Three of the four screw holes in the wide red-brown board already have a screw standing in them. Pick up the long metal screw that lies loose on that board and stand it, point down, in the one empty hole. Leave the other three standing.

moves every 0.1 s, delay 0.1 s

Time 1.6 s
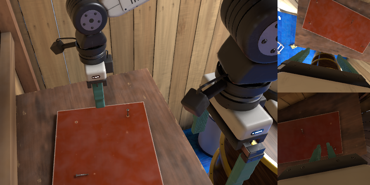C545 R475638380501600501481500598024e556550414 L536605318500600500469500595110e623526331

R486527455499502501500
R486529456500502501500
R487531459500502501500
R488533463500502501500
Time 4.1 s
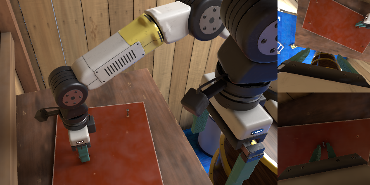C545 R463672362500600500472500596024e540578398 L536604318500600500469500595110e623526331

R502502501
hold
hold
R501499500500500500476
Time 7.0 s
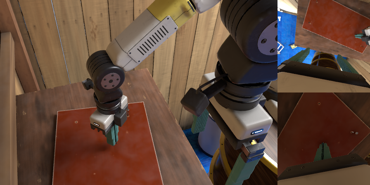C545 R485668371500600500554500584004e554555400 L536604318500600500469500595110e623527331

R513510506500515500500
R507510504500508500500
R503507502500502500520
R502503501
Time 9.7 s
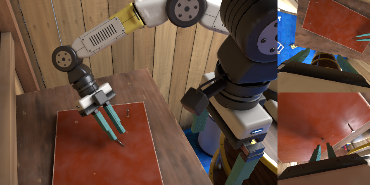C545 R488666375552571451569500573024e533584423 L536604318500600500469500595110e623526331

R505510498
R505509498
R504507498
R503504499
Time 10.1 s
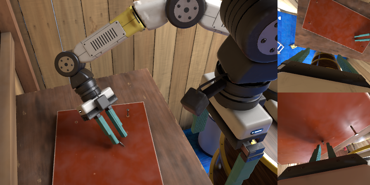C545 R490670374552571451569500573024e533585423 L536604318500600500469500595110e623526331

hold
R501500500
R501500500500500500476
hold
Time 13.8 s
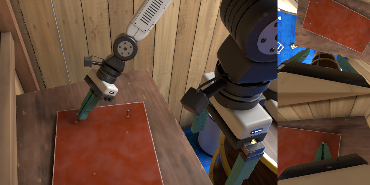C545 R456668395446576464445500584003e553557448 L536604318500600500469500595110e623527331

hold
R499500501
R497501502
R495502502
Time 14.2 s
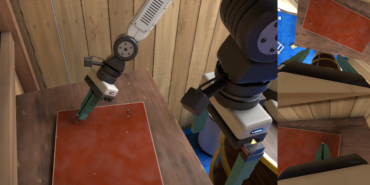C545 R456668395445575464445500584003e552558448 L536604318500600500469500595110e623527331

R495501502
R497501502
R499501501
R501502500
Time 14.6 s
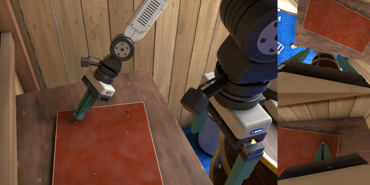C545 R453669396445575464445500584003e551559449 L535604318500600500469500595110e623527331

R501502500
R501501500
R501501500
R501501500
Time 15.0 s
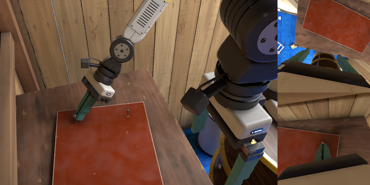C545 R453670396445575464445500584003e551560449 L535604318500600500469500595110e623527331

R501501500
hold
hold
R501500500500500499517
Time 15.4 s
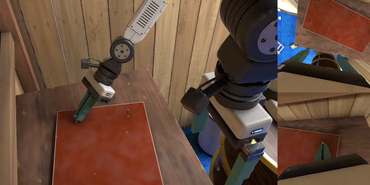C545 R453671396445575464445500584003e550560449 L536604318500600500469500595110e623527331

hold
hold
hold
hold
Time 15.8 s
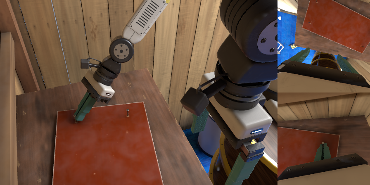C545 R453671396445576464445500584005e550561449 L536604318500600500469500595110e623527331

hold
R502497500
R503493501
R505487502500500501510
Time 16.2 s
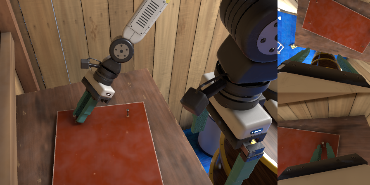C545 R454670396446576464445500584020e550560449 L535604318500600500469500595110e623527331

R508479504
R510473506500500500510
R511468507
R511468507500500500510
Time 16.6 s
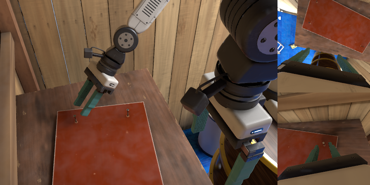C545 R457661398445575464445500584040e556554450 L536604318500600500469500595110e623527331

R511471506
R508477504
R505485503
R503492501
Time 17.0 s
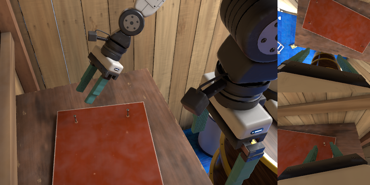C545 R460649401445575464445500584050e564547451 L536604318500600500469500595110e622527331

R502496500
hold
hold
hold
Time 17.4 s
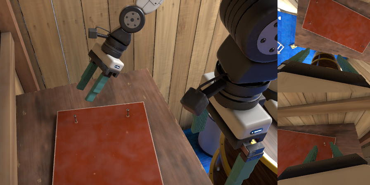C545 R461648401445575464445500584050e566546451 L535604318500600500469500595110e622527331

hold
hold
hold
hold
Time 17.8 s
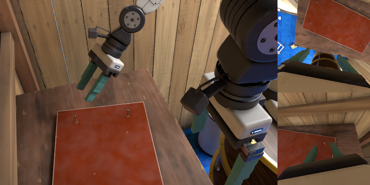C545 R461648401445575464445500584050e566546451 L535604318500600500469500595110e623527331

hold
hold
hold
hold
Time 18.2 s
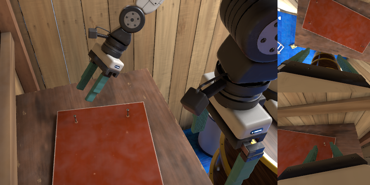C545 R461648401445575464445500584050e566546451 L535604318500600500469500595110e623527331

done
